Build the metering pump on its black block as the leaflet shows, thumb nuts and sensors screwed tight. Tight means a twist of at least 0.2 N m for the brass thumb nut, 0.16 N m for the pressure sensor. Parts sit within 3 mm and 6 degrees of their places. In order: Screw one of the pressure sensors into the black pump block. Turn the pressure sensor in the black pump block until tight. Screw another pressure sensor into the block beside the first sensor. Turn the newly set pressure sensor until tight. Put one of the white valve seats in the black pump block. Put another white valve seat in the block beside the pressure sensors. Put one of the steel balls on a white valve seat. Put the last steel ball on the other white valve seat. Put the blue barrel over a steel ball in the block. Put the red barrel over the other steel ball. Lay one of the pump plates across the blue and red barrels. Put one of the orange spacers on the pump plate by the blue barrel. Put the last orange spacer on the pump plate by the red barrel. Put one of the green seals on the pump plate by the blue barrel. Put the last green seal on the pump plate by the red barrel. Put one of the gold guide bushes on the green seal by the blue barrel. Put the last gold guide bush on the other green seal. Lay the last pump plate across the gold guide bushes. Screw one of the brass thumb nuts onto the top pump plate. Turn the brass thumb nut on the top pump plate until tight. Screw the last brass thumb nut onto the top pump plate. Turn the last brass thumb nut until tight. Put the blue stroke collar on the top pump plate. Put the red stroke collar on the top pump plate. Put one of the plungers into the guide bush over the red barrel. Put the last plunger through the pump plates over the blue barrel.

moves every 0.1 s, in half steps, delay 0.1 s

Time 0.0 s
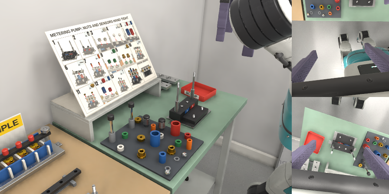C529 R567556466500600500454500411128e610523517 L568549409500600500546500589128e544517347

hold
R498504500500502500500 L493500493e504500489
R498510502500508500500e507496505 L481500483e509500474
R497518505500514500500e514490508 L466500470e518500456
R493526507500518500500e518488509 L451500458e528500442
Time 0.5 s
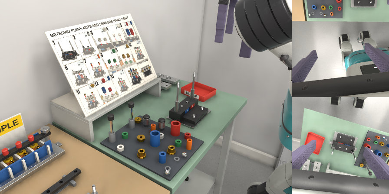C529 R567558467500600500449500414128e612522518 L564549406500600500546500589128e546517341

R493532507500520500500e518488509 L441500448e536500434
R492534510500524500500e520488508 L434500441e541498435
R492534510500524500500e518486507 L432498440e542498443
R493530507500522500500e513492506 L430498440e542496453
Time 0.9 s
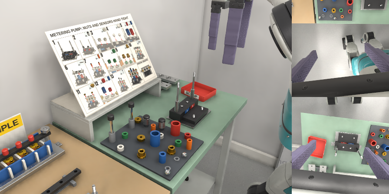C529 R565565469500600500436500423128e615520520 L551549395501600500546499589128e552517330

R495522505498516500500e507500507 L434500443e536496465
R497516505498510500500 L442500450e528498474
R498510502500506500500 L454500462e519496484
L468500473e513496491
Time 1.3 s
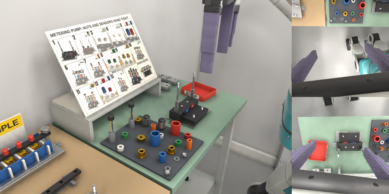C529 R564570470500600500428500431128e617519521 L536549383501600501546499589128e561517321

R500500500 L483498485e507498497
hold
L498500500
hold
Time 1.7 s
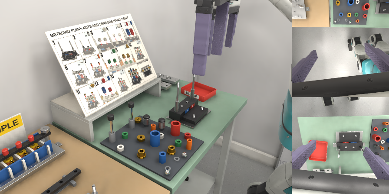C529 R564570470500600500428500431128e617519521 L534549381500600500546500589128e561517320

hold
B500500502
B500500508
B500500517
B500500525
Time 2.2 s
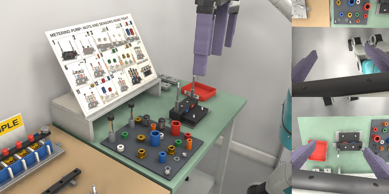C529 R564570469500600500429500430128e616519520 L534549380500600500545500589128e562517320

L502500498 B500500533
R500500498 B500500540
B500500547
L500500498 B500500553
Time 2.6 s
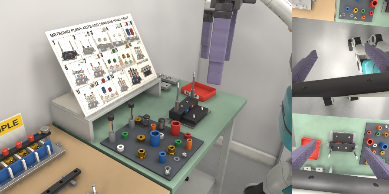C529 R558570459500600500437500422128e601519515 L539549367500600500535500594128e576517309

B500500559
B500500565
B500500569
B500500573
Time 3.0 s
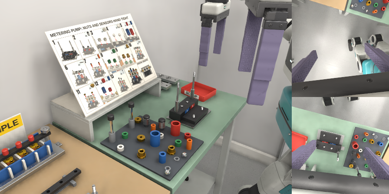C529 R551570442500600500453500412128e582519505 L550549348500600500516500599128e598517298

B500500576
R500500498 L502500500 B500500578
B500500580
B500500581
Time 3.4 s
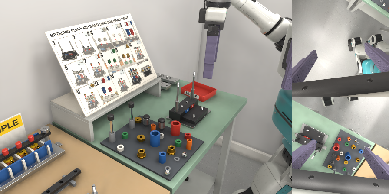C529 R547570418500600500475500403128e562519487 L568549327500600500492500600128e628517290

B500500580
B500500579
B500500577
B500500574
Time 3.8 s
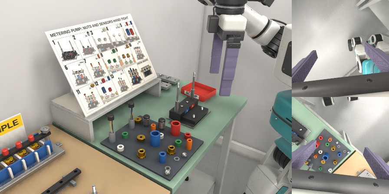C529 R548570394500600500500500400128e546519464 L592549311500600500468500595128e659517290

B500500570
B500500566
B500500561
B500500556
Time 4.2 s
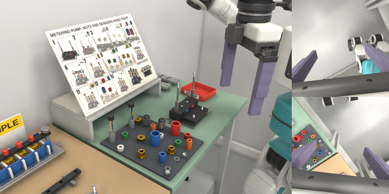C529 R555570374500600500522500402128e538519443 L615549303500600500448500586128e684517295

B500500549
R498500502 L498500500 B500500542
B500500535
B500500528
